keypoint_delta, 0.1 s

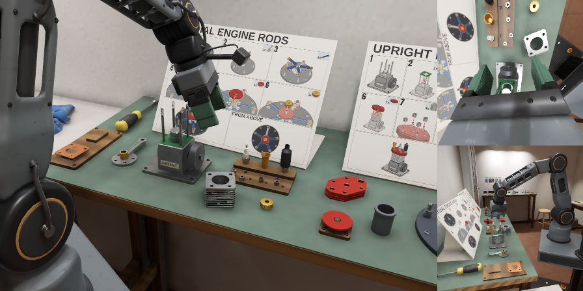R -7 330 744, 37 93 -7, -17 0 -99, 74. Base. Camera 488, 1 48 88, 100 -2 0

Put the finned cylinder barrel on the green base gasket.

R534511458451513512467513510 B500500500
